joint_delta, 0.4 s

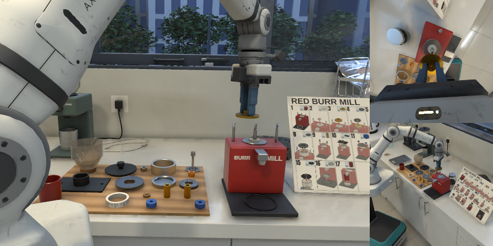R joints -28 34 80 0 67 27, 596 287 1043, 0 0 -100, 2 -100 0, 20. Torso joints 496. Base. Camera 154 -308 1158, 39 90 -21, 92 -39 2

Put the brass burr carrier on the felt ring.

R514531451498516486492 B500500500
